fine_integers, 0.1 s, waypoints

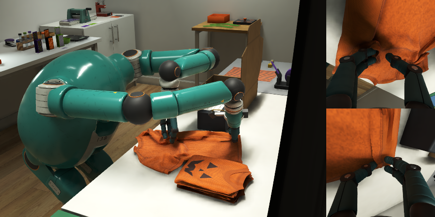R 610 103 811, -11 45 -88, -35 82 46, 15, tips 0 -17 146, 12 16 146, -12 15 147. L 418 -17 814, 5 -13 -99, 73 -67 12, 20, tips 0 19 146, 12 -17 147, -12 -17 146. Base. Camera 996 -1056 1408, -46 80 -38, 87 49 -3
60986,10336,81076,5783,-29743,-7477,1531,0,-1709,14561,1152,1551,14650,-1152,1514,14676,41832,-1709,81442,27516,12105,-80,1960,0,1930,14557,1152,-1737,14666,-1151,-1742,14641,0,0,0

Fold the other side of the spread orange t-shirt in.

61047,10167,81245,5781,-29744,-7478,2186,0,-1989,14583,1152,1823,14703,-1152,1787,14729,41985,-1841,81499,27523,12055,-134,2468,0,2177,14537,1152,-2029,14636,-1152,-2022,14664,40,-5,0
